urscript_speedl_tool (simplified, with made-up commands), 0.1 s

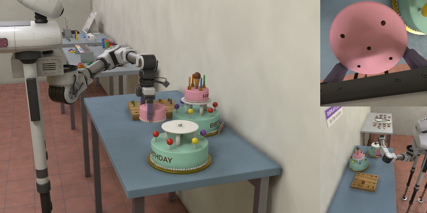R -62 564 1676, -4 100 -2, 28 0 -96, 108. Base. Camera 709, 0 30 95, 100 0 0

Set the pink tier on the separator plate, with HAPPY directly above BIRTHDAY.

speedl(in_tool([0.021, 0.097, -0.049, -0.02, 0.05, -0.79]), a=5)
rq_move(35)
set_base([0.000, 0.000, 0.00])
